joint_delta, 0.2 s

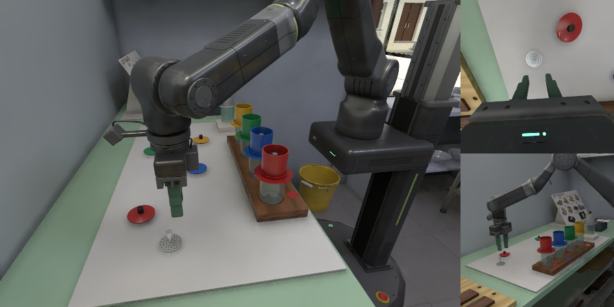R joints -34 62 50 0 68 34, 654 322 103, 0 0 -100, 1 -100 0, 34. Torso joints 481. Base. Camera 620 716 409, -15 -87 -46, -99 16 1

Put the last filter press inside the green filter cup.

R504537456500503497500 B500500500
